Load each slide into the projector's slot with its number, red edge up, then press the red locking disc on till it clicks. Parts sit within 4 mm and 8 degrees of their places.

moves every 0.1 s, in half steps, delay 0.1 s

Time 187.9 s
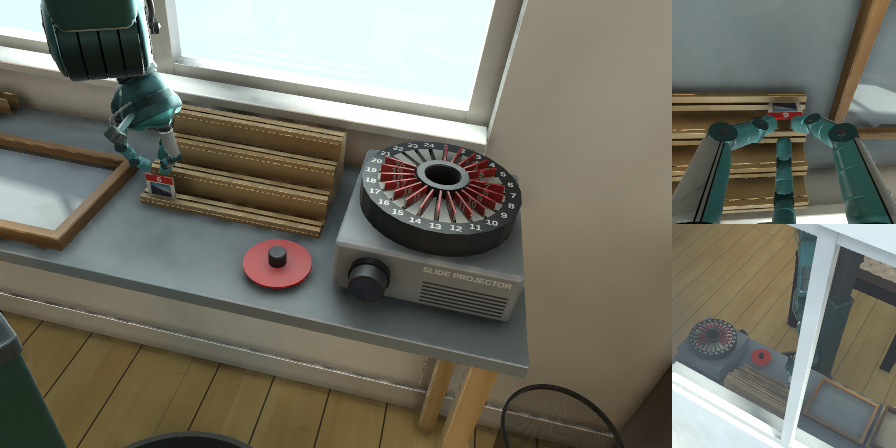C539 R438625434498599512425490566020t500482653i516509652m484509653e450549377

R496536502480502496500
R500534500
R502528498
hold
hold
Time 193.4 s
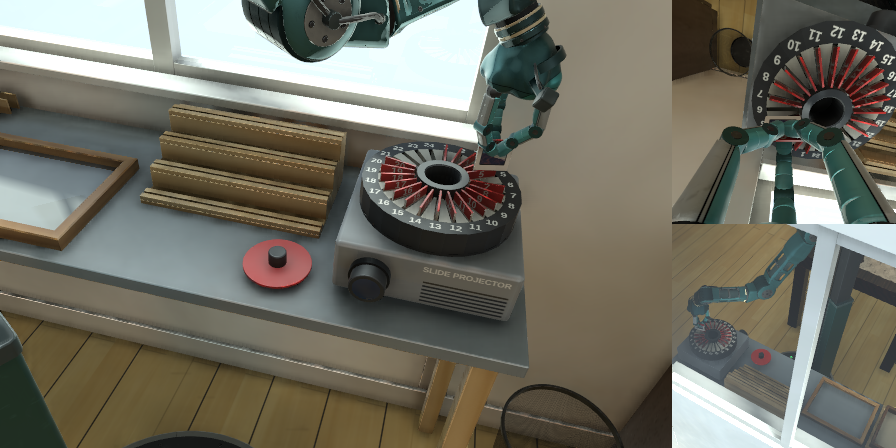C539 R567594411500600503411498546000t500494651i506503652m491505653e499540378

R500512502498500500500
R500518500
R496522500
R494522498
R494520500
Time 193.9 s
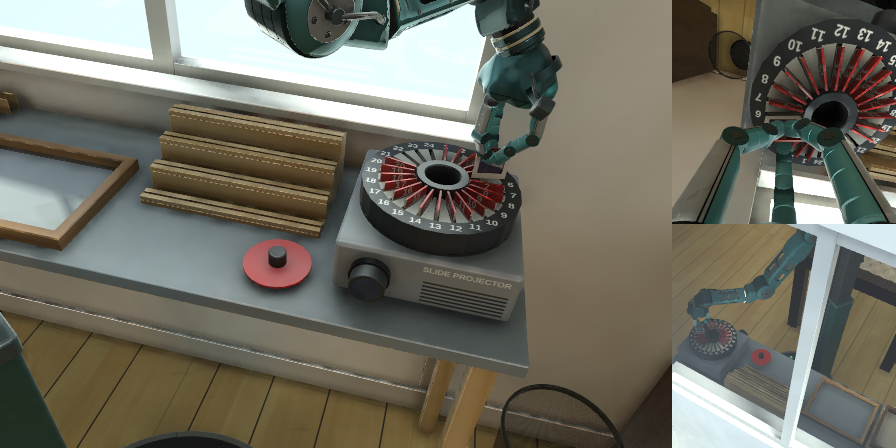C539 R567598411499600501411499546000t500494651i506503652m491505653e499539379

R498520500
R500524500
R502524500
R502516500
hold
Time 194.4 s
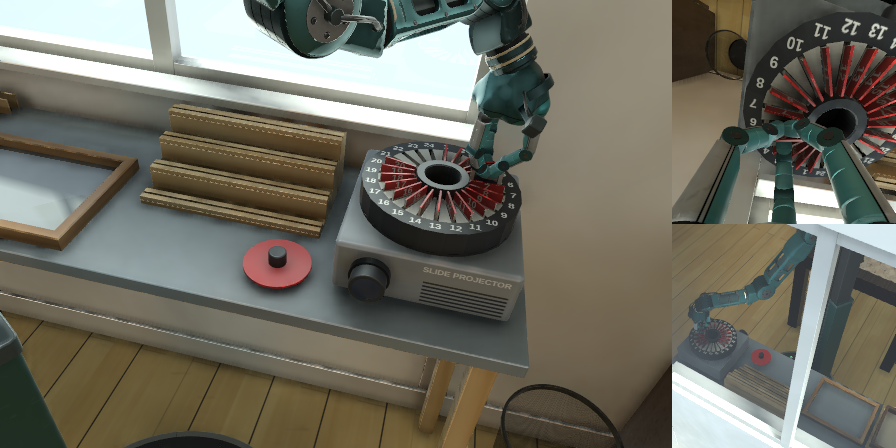C539 R566604412499600501411499546000t500494651i506503652m491505653e499540379

hold
hold
Rt500518488i477487480m527484478
Rt500501496i494497493m510494491
Rt500484500i515509500m488507498
Rt500478501i523513501m480511500
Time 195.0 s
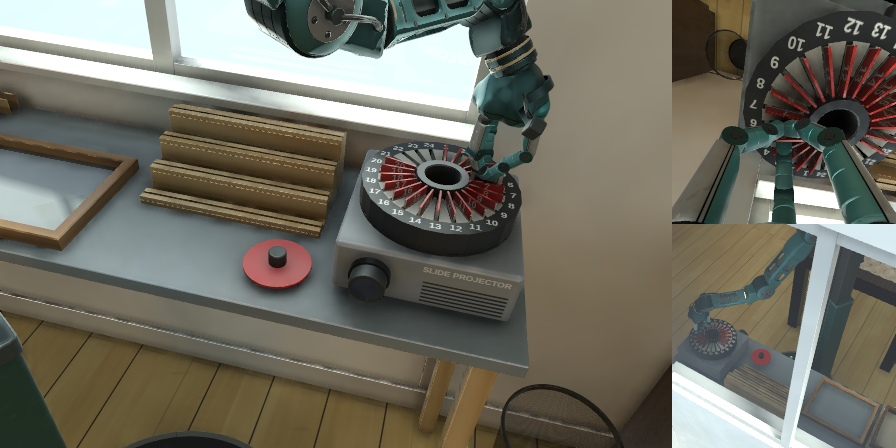C539 R567604412499600502411499546000t500493651i506503651m491505652e499539379

Rt500478503i525515503m478512502
R500500500t500486502i514508502m487507502
Rt500494501i504502501m496502501
Rt500498500
Rm501499500
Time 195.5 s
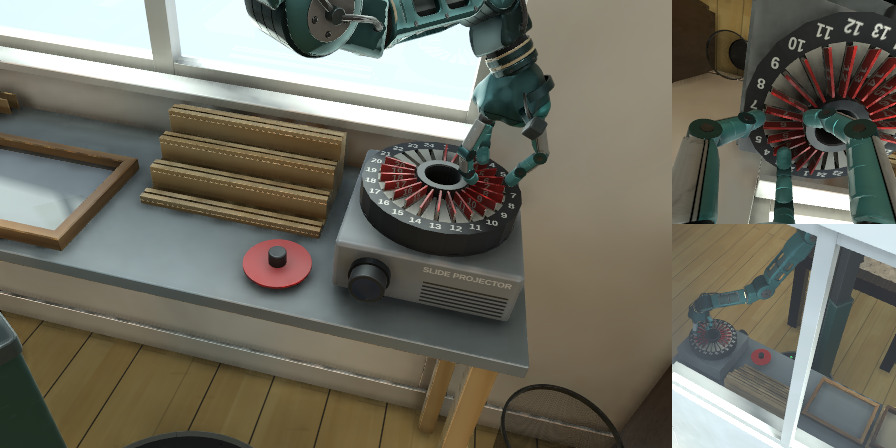C539 R567604411499600501411499546050t500467653i528516652m470517653e499539379

Ri501501500
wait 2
R498494500
R498480500i502501501
R480470498
R447470494i500500501
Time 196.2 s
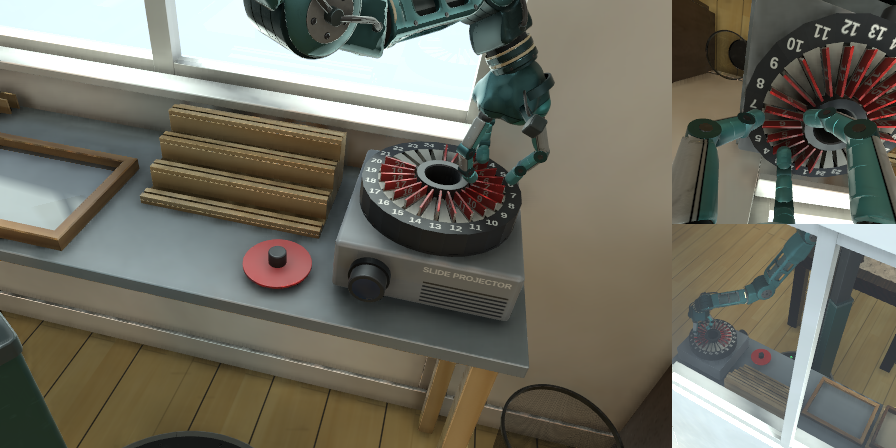C539 R566603411499600501411499546050t500467652i529517652m471517653e499540379

R415480491i499500500
R399490488498500500500
R393498486
R393500486
R393502486
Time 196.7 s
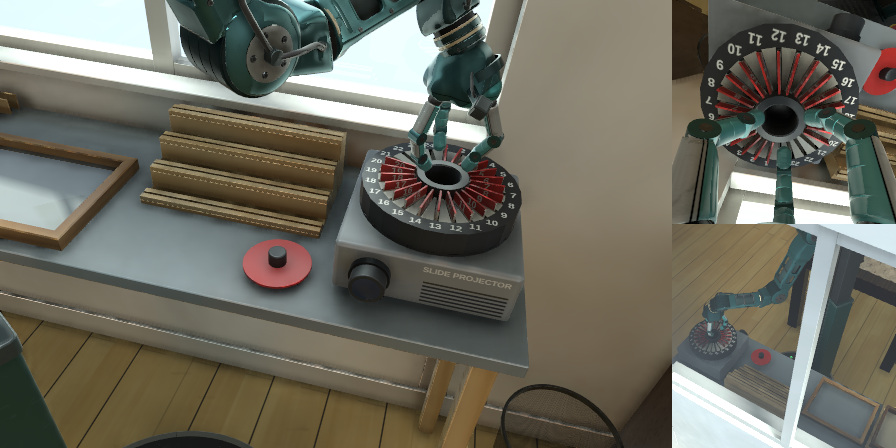C539 R546598409500600501411500546050t500467652i529517653m471517653e483548371

R393502486
R392502484
R392504484
R394514484
R396524480
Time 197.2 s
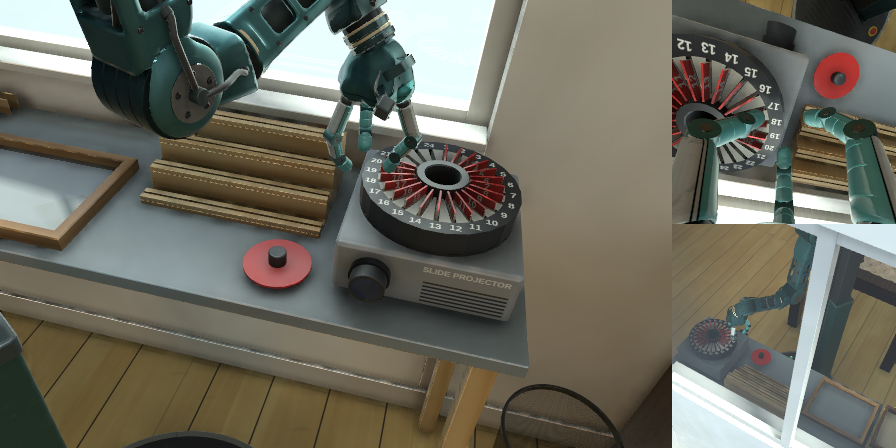C539 R518598406500600501411500546050t500467652i529517653m471517653e467554359

R404540477
R414554477
R428570477
R448580482500500500500
R467588489
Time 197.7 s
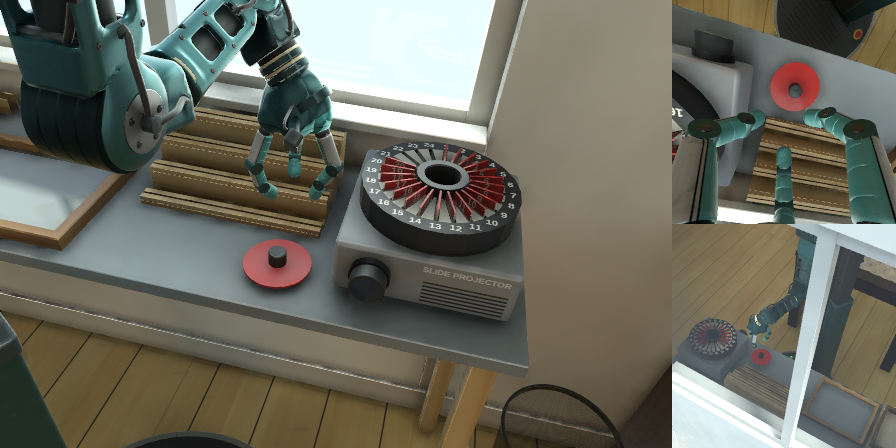C539 R495610400500600501411500546050t500467652i529517653m471517653e459554345

R482590495
R490576499
R496556500
R498532500
R500514498
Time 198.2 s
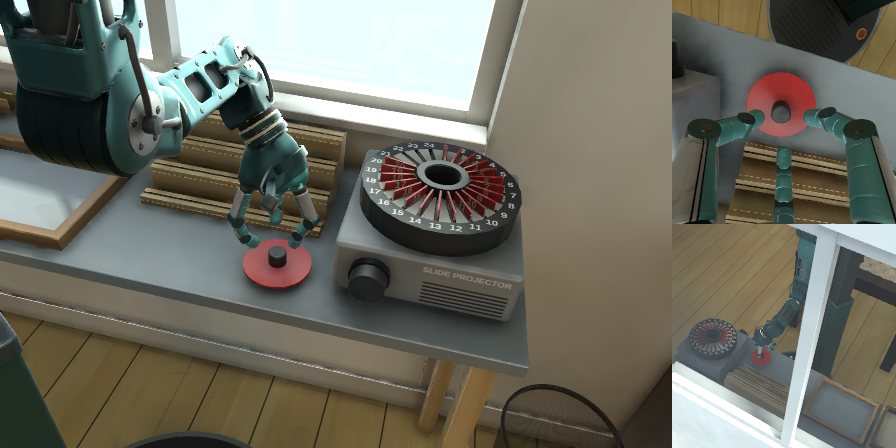C539 R490630399500600500411500546050t500467652i529517653m471517653e460554345

hold
hold
hold
R502506500
R504514500
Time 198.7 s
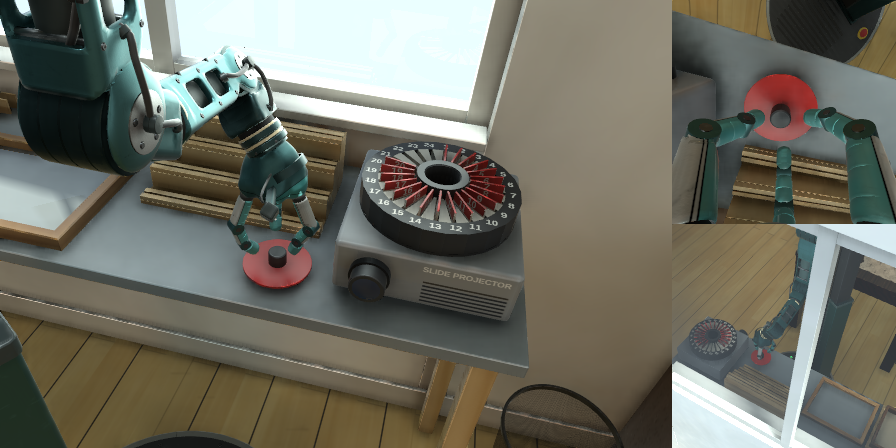C539 R490632399500600501411500546050t500467652i529517653m471517653e460554345

R504524498
R504530498
R504528496
R504520498500500500500
R502512500
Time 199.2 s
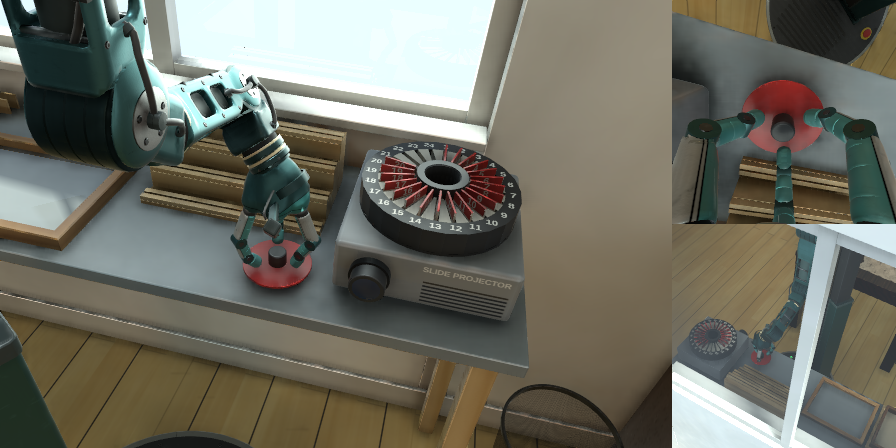C539 R491638398500600500411500546050t500467652i529517653m471517653e460554347

R502504500
hold
hold
Rt500503500i497498500m503498500
Rt500505500i495497500m505497500
Rt500505500i495497500m505497500
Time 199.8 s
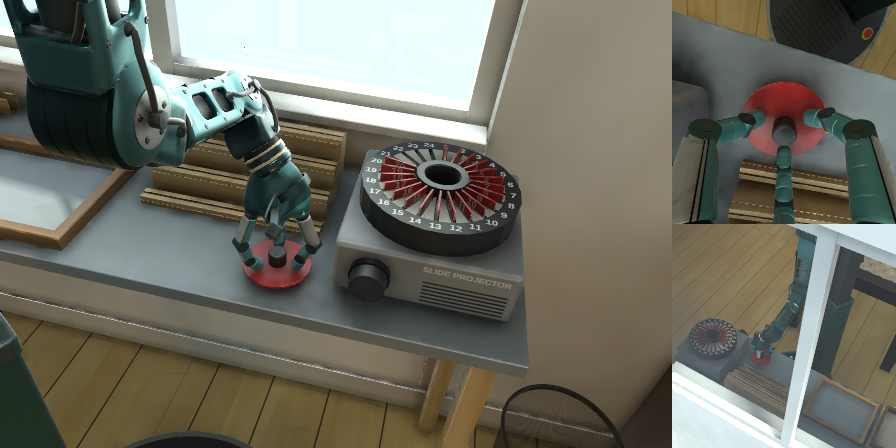C539 R491639398500600500411500546047t500468652i528516653m473516653e460554347

Rt500505500i495497500m505497500
Rt500505500i495497500m505497500
Rt500505500i495497500m505497500
Rt500505500i495497499m505497499
Rt500505500i495497499m506497499
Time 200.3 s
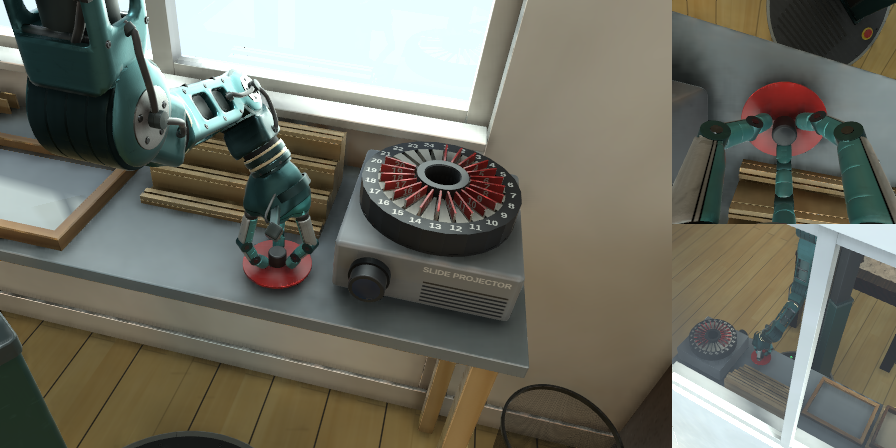C539 R491639398500600500411500546029t500477652i520512653m480511653e460554347

Rt500505500i495497500m505497500
Rt500501500i499500500m501500500
Rt500509496i488493494m512493494
Rt500518490i477487485m523487485
R500498500t500524486i470483478m530483478
R500484500t500523487i471483479
R500464500i472484480m528484480
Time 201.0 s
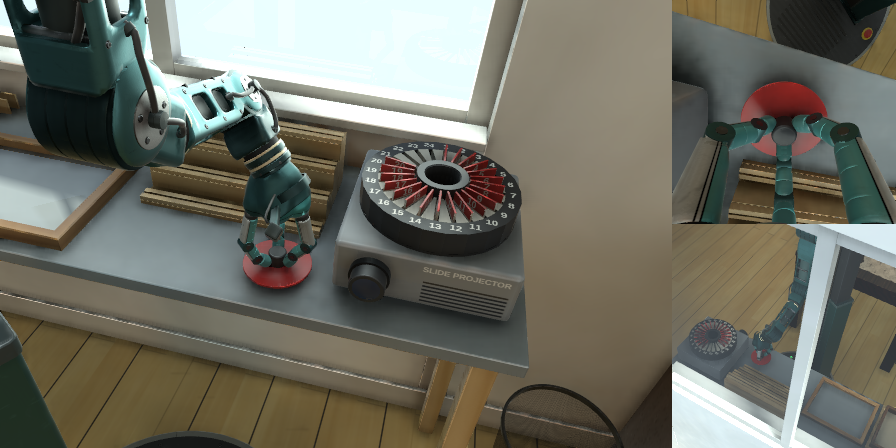C539 R491639398500600500411500546021t500481652i517510652m484509652e460554347

R500434500
R500406500
R500392500
R504388502
R512388503
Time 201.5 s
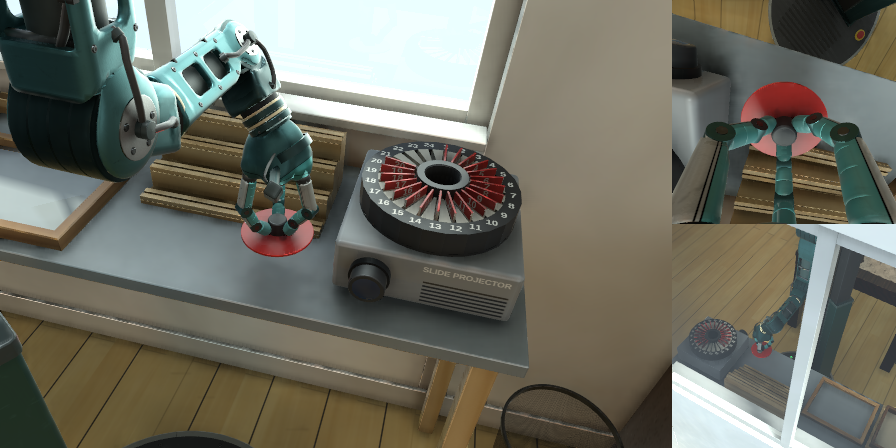C539 R491620398500600501411500546020t500482652i516510652m484509652e459554342

R527394506
R553412514498500500500
R580434520
R600460524
R608478526
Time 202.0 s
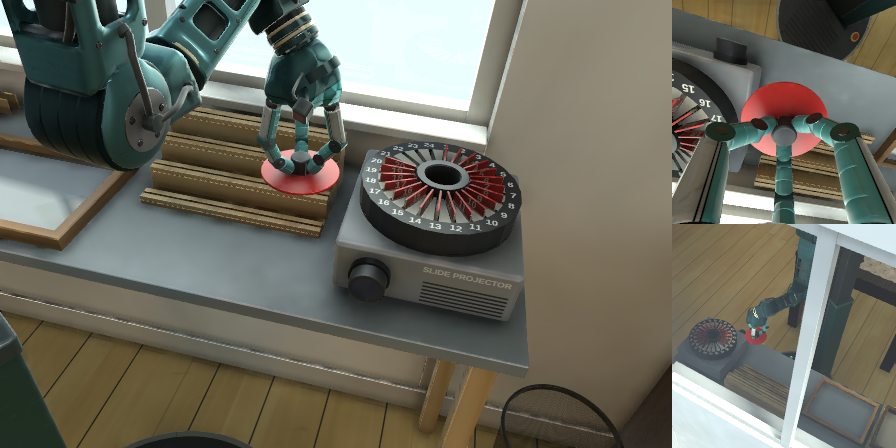C539 R501596400500600500411500546020t500482652i516510652m484509652e461554349

R610490528
R612496527
R612498527
R610500528
R604504526
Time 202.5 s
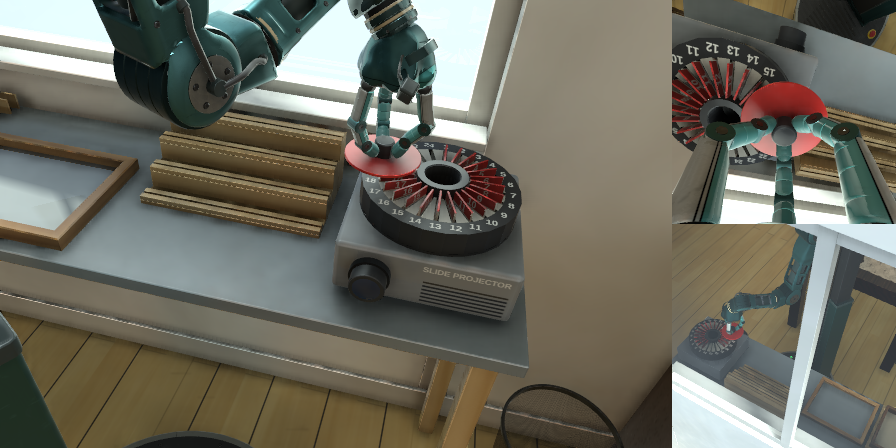C539 R530593407499600500411500546020t500482652i516509652m484509652e474552366

R594510525
R567518517
R537522511
R512518505
hold
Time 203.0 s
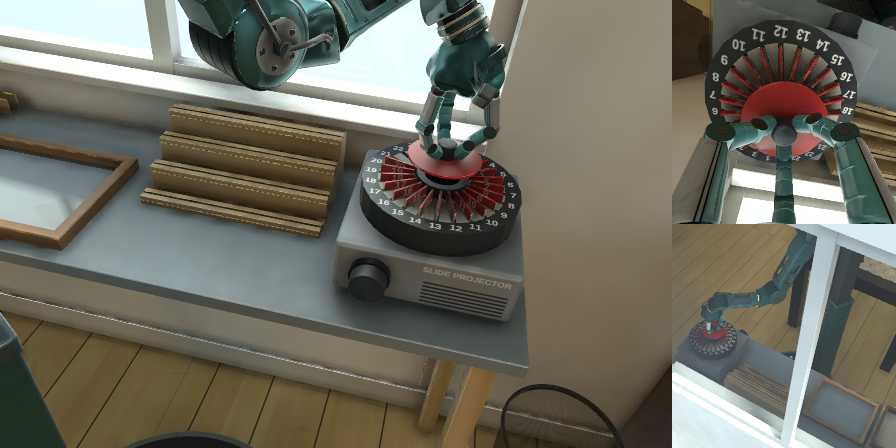C539 R550596411499600500411500546020t500482652i516510652m484509652e487546375

R498500500500500500500
hold
hold
R500510500
R500516502
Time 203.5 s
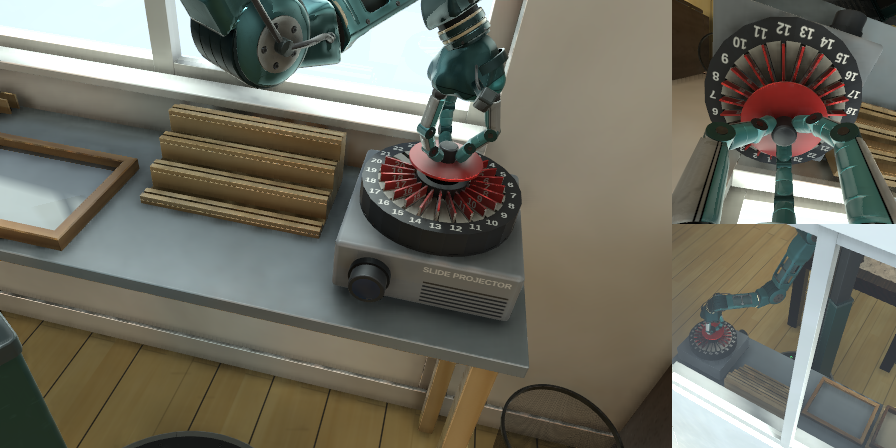C539 R550597412500600500411500546020t500482652i516510652m484509652e487546375

R500520500
R500520502
R500520500
R500518500
R500518500
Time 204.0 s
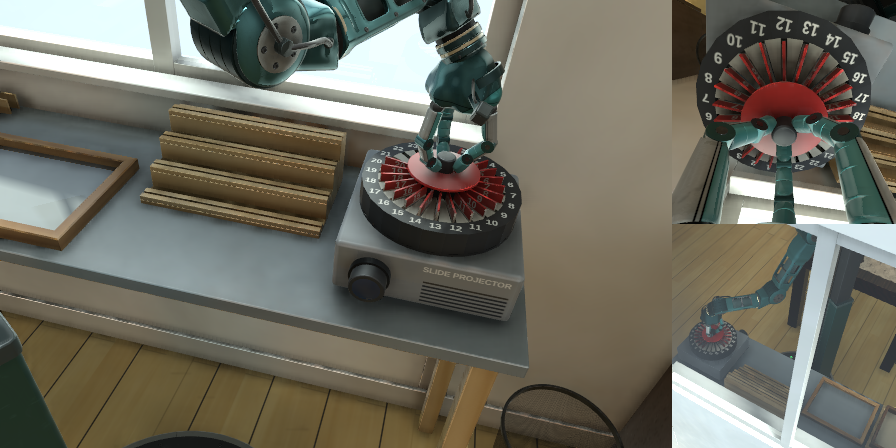C539 R550602412500600500411500546020t500481652i516509652m484509652e487546375

R500518500
R500522500
R500526500
R500526500
hold
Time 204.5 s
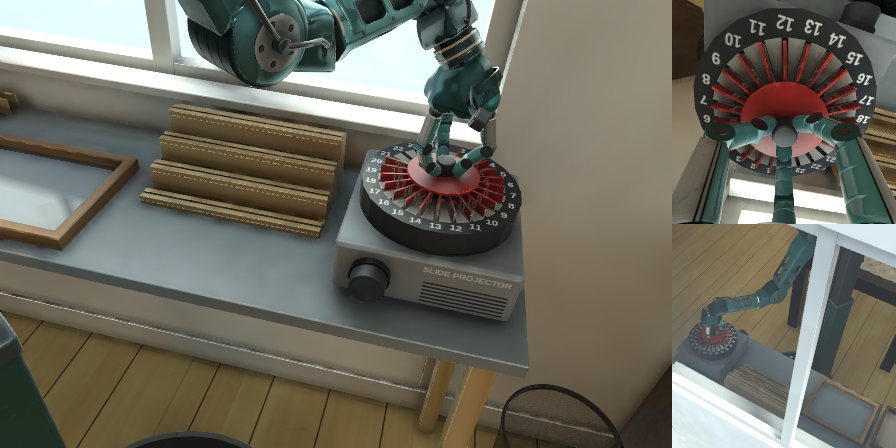C539 R551603412501600500411501546020t500482651i517510651m484509651e487546375

hold
R500508500
R500496500
R502494500
hold
hold
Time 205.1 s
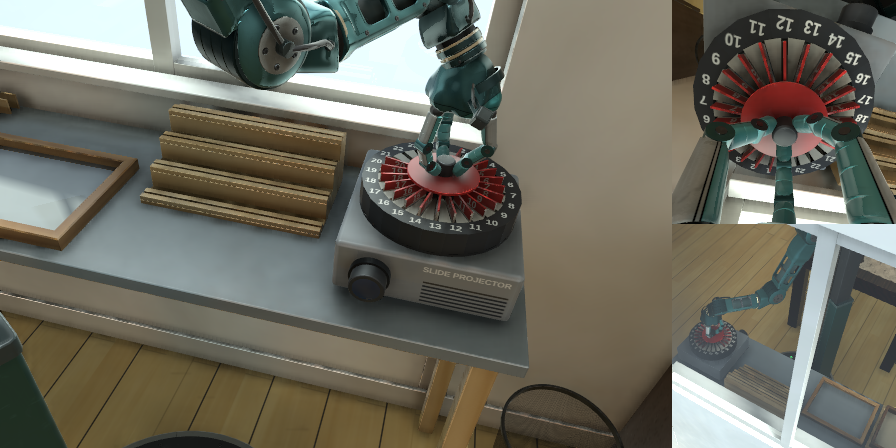C539 R551603412499600499411500546020t500482651i517510651m484509651e487546375

R500496500t500517492i478487487m522487487
R500498500t500506497i492495496m508495496
Rt500499500i501500500m500500499
Rm499500500
R500486500t500499500i501501500m499501500
R500470500t500498500i501501500m499501500
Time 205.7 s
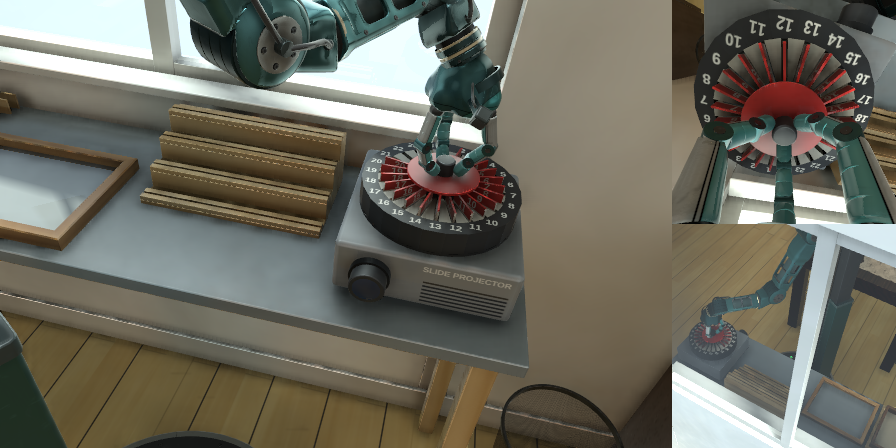C539 R550603412500600500411500546025t500479652i519511652m482510652e487546375

R498442498t500494500i505503500m495503500
R492418495t500492500i507504500m492504500
R485406489500498500500t500493500
R481408485
R483430487m498501500
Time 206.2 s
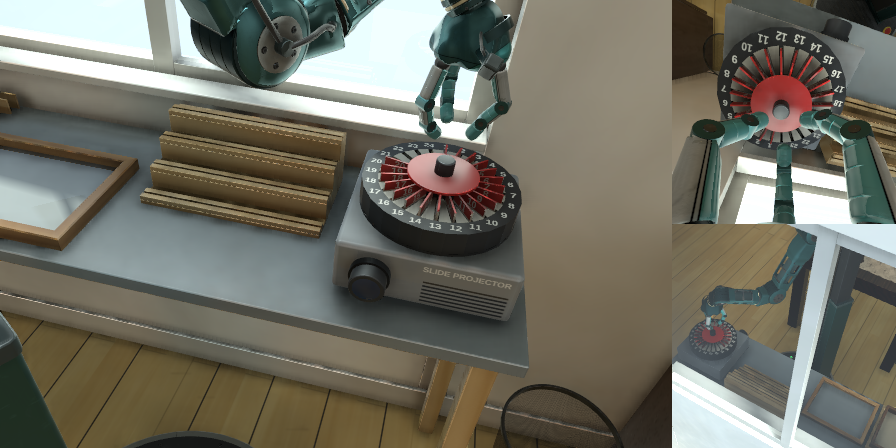C539 R549584410500600500411500545041t500471652i525515652m475514652e487546375

R489454491
R496478496
hold
R500500500
hold
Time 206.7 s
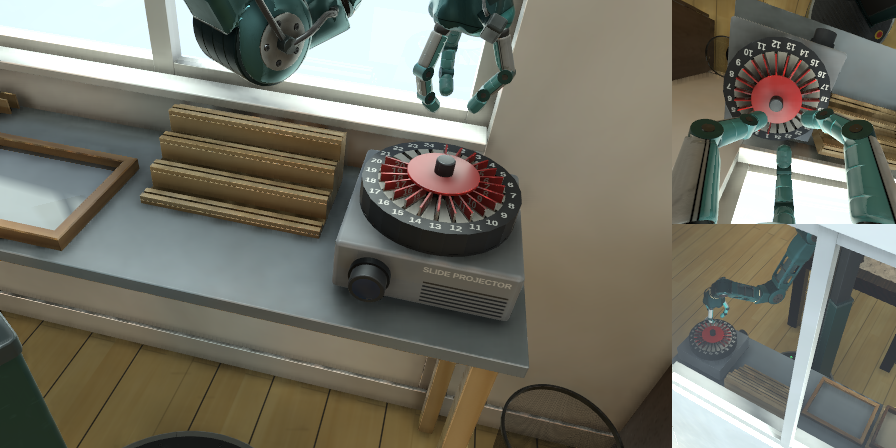C539 R547576409500600500411500545044t500470652i526515652m474515652e488546375

hold
hold
hold
hold
hold
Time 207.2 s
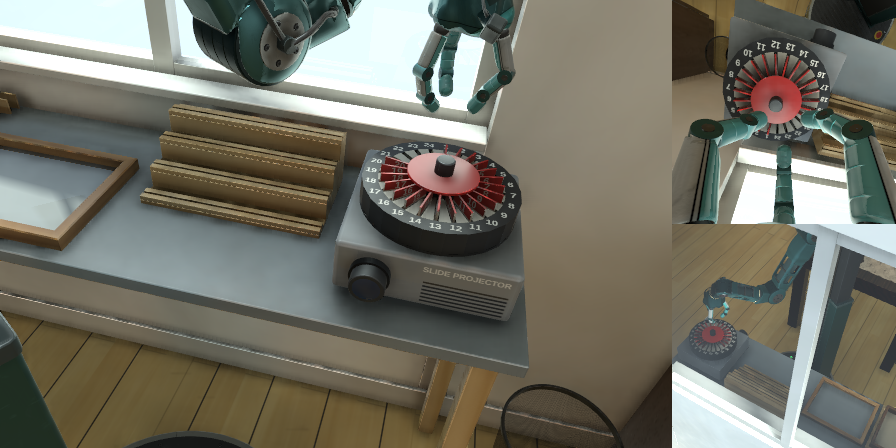C539 R546576409500600500411500545044t500470652i526515652m474515652e488546375

hold
